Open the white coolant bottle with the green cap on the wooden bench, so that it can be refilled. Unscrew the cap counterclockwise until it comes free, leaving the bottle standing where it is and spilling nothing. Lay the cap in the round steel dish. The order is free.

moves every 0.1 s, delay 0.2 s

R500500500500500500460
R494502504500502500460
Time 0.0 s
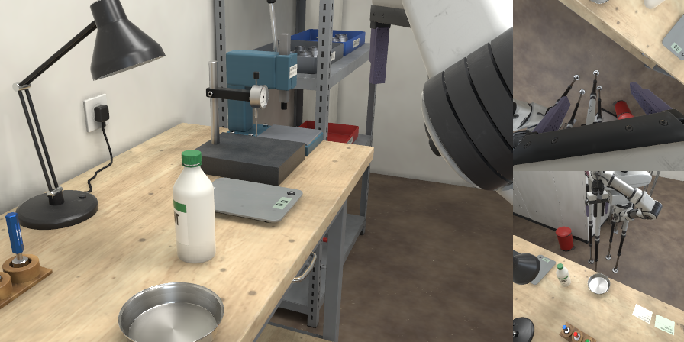C521 R547542419500600500463500593110e543526339

R484504510500506500460
R472507517500511500500
R461510524501514500460e484510522
R453513529501517500460e484510527
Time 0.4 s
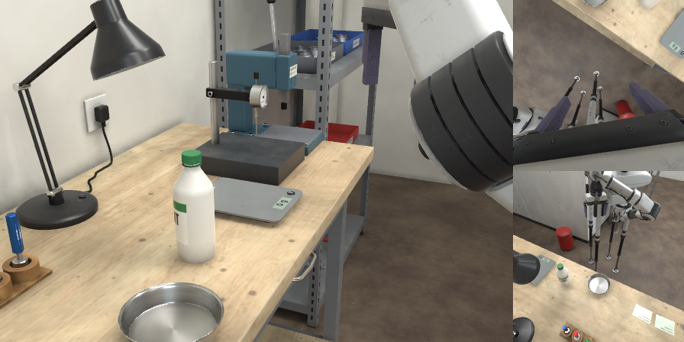C521 R539544424500600500474501596086e539528343

R448514532500519501460e484510532
R446514534500520501460e485511536
R445514534501521501460e487511538
R445515534501521501471e489512540
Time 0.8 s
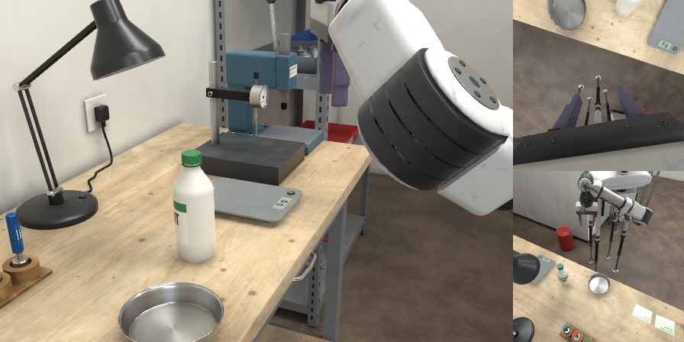C521 R521549435501600499496501600049e533533356

R445515534501521501500e491511544
R445515535501520501500
R445515535501520501500
R448514532500519502500
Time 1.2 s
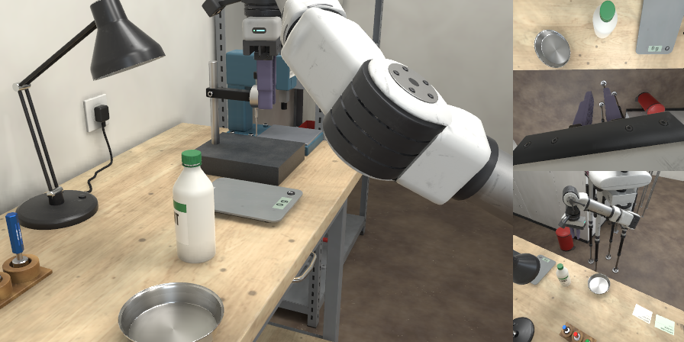C521 R498555449501600500526500597020e529537374

R453513529500518502500
R461510524501514502500
R470507519502511503500
R480504512502507504500
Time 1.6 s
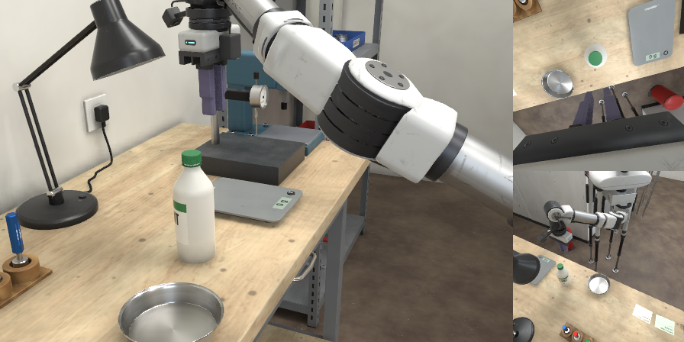C521 R478561462501600500550500587020e533540399

R487502507502505504500
R493501504502502503500
R496501502501501502500
hold
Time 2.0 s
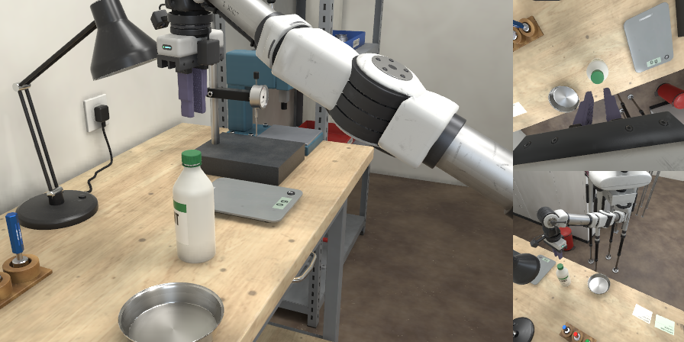C521 R474562465497600503555500583020e536541407

hold
R500501501
R497512502500500499500
R495525503499500498500
R495534502498500497500
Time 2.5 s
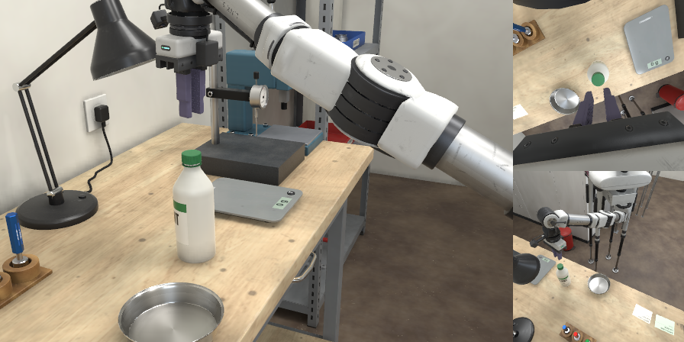C521 R473564465497600503556500583020e535542407

R497533501498500498500
R499526500499500499500
R499518500
R499514500500500499500
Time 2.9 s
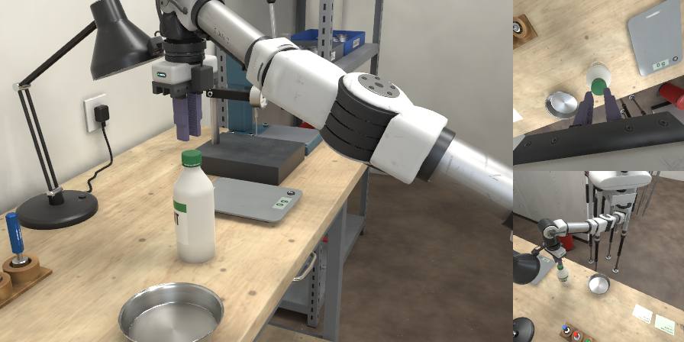C521 R472575466499600500556500583020e531548404

R499513501
R499513501499500499500
R498517501
R498519501499500498500
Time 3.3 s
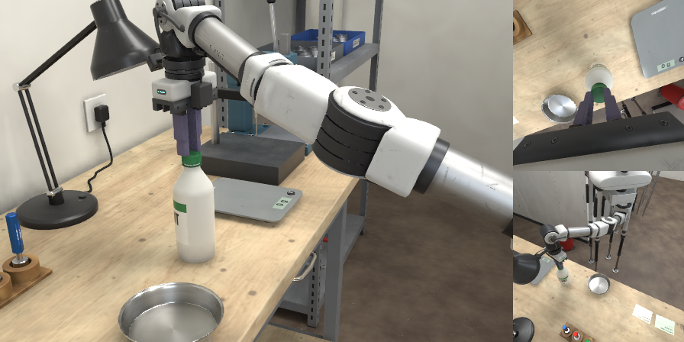C521 R472579466500600500556500583020e530550403

R497520501
hold
hold
hold
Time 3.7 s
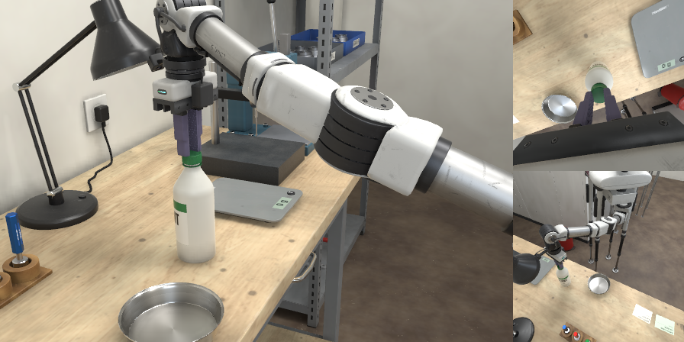C521 R472579466500600500556500583020e530550404

R497522501
R497524501
R497525501
R497526501499499498500
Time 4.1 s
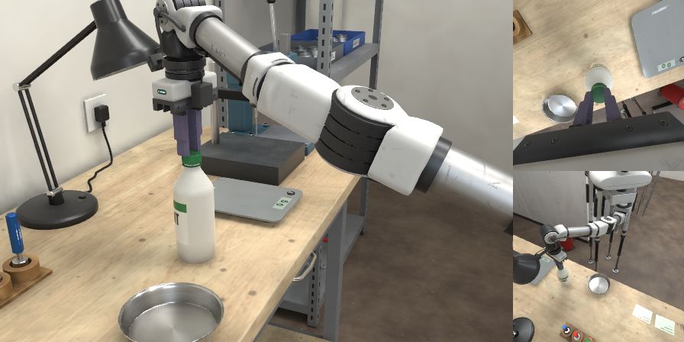C521 R472579466500600500556500583020e530550404

R497526501499497497500
R496526501499494497500
R496526502499489498500
R497526502499484498500
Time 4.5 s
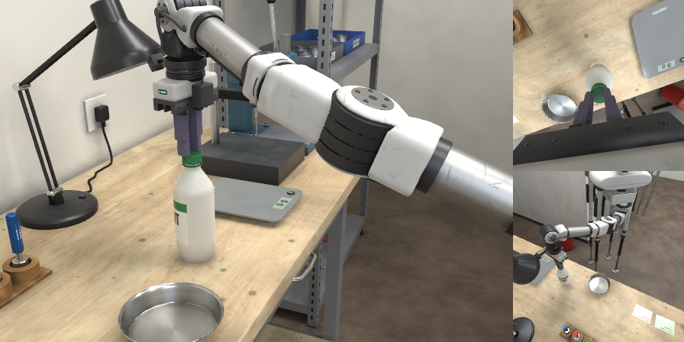C521 R472579465500600500553500585020e530550404

R497526502499481498500
R496526502499481498500
R496526503499487498500
hold
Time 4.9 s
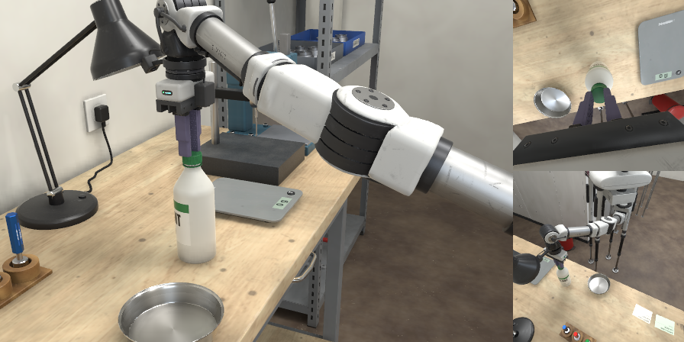C521 R472579465500600499533501595020e530550404

R496526503500497498500
hold
hold
R496524503499491498500
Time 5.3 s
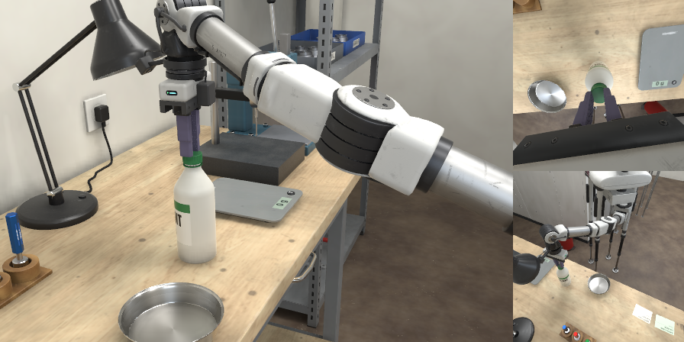C521 R472579465500600500528500596020e530550404

R496523503499483498500
R496521503500479499500
R496519503500478499500
R497516503500478499500
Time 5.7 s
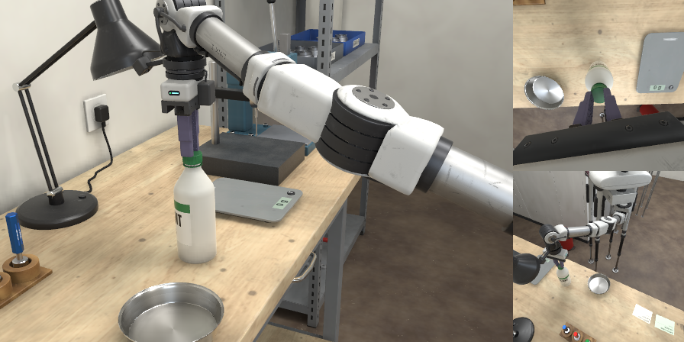C521 R472579465500600499511501599020e530550404

R497513503500478499500
R497512503500475499500
R497512503500470499500
R497512503500461499500
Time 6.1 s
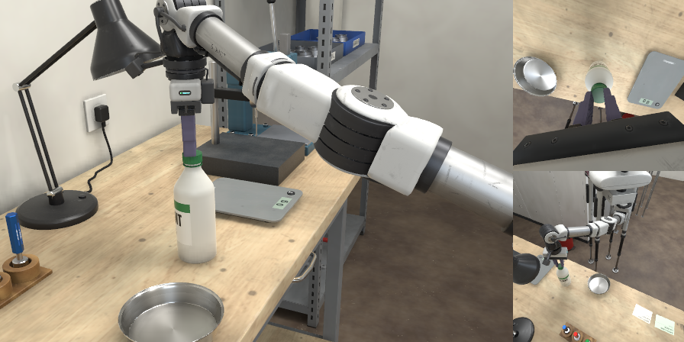C521 R472579465500600499484501599020e530550404

R497512503500454500500
R497513503500450500500
R497513503500449499500
R497513503500449499500
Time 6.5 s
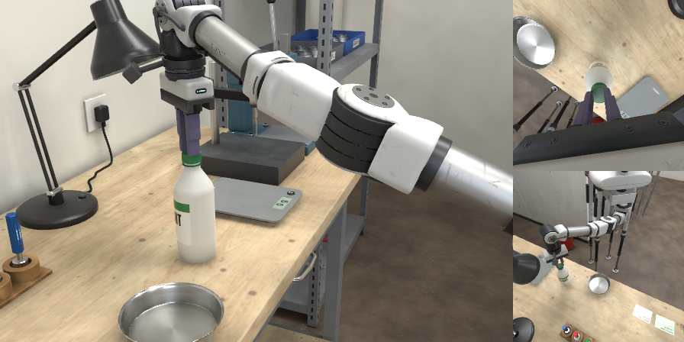C521 R472579465500600499433501575020e531549404

R497513503500449500500
R497513502500449500500
R496513502500451499500
R496514502500459499500
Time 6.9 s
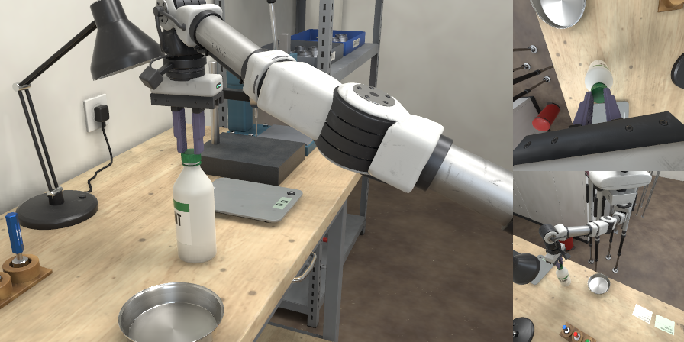C521 R472579465500600499400500503020e530549403

R496512502500469500500
R497505501500483500500
R498497500501495500525
R499496500501511501500
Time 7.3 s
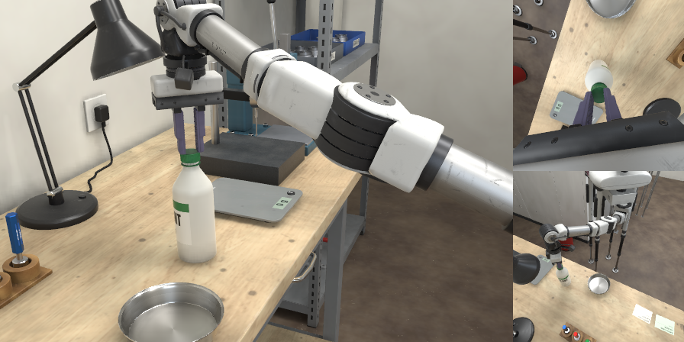C521 R472579465500600499408500461020e531549404

R500496500501525501500
R500498500500538501500
R500500501500546501500
R500501500500550501500
